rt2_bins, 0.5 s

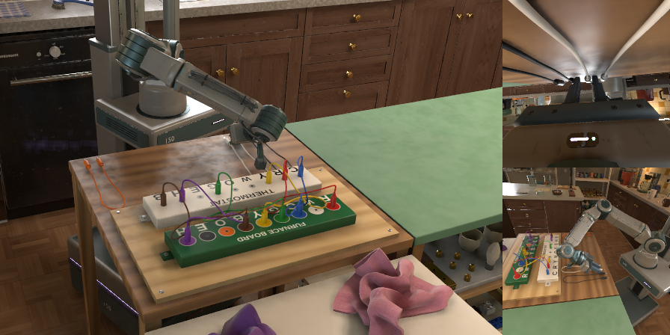R 435 -41 15, -75 35 -57, -43 -90 0, 22. Base. Camera 1477 -1138 770, -59 65 -49, 72 69 5

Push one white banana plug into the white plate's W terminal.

0 128 128 130 128 129 128 255 128 128 128
